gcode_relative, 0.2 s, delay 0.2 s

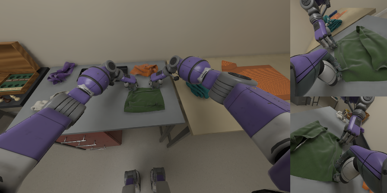R 586 -117 815, 0 0 -100, 18 98 0, 15, tips 15 31 125, 24 61 126, 6 59 125, -10 40 66. L 580 50 813, 0 0 -100, -17 99 0, 0, tips 17 -45 119, 22 -59 123, 6 -57 122, -10 -40 61. Base. Head -5 55. Camera 141 -6 1343, 57 -5 -82, -9 -100 0

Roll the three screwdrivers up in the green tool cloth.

T1 G91 G1 X-0.4 Y1.3 Z0.1 A0.0 B0.0 C0.0 S0.0
T1 M100 (thumb) -0.2 3.6 -0.5
T1 M100 (index) 0.1 -3.6 -0.2
T1 M100 (middle) 0.0 -3.1 -0.4
T2 G91 G1 X-0.2 Y-1.4 Z0.1
T2 M100 (thumb) 0.0 -1.8 -0.1
T2 M100 (index) -0.3 1.4 -0.4
T2 M100 (middle) 0.0 1.2 -0.4
T2 M100 (ring) 0.0 -0.5 -0.9
